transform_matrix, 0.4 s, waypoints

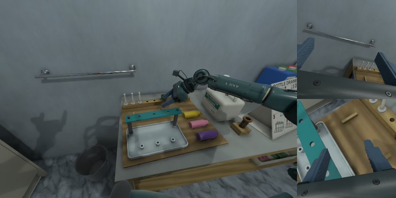R 535 -192 177, 26 67 -69, 93 -36 0, 63. L 323 314 525, 98 -11 -17, -10 -99 7, 110. Base. Head -12 36. Camera 115 -18 514, 79 -17 -59, -21 -98 0
right matrix: 0.246 0.933 0.262 0.535 0.645 -0.359 0.675 -0.192 0.724 0.003 -0.690 0.177; gripper: 0.063
left matrix: 0.172 -0.098 0.980 0.323 0.048 -0.993 -0.108 0.314 0.984 0.065 -0.166 0.525; gripper: 0.110
base: 0.000 0.000 0.000
head: -0.208 0.630

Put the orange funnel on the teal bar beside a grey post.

right matrix: 0.493 0.696 0.522 0.590 0.486 -0.718 0.498 -0.262 0.722 0.008 -0.692 0.163; gripper: 0.066
left matrix: 0.172 -0.098 0.980 0.323 0.048 -0.993 -0.107 0.314 0.984 0.065 -0.166 0.525
